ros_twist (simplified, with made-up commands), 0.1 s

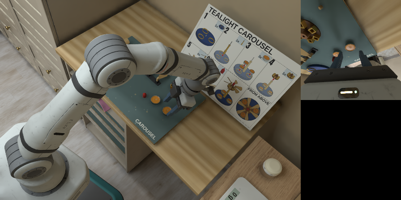R 498 -220 60, -31 32 -90, -71 -70 -1, 52. Camera 3 -403 938, 46 25 -85, 56 -83 7

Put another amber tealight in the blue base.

twist: {linear: {x: 0.001, y: 0.002, z: -0.073}, angular: {x: 0.00, y: 0.00, z: 0.00}}
gripper: {position: 0.053}
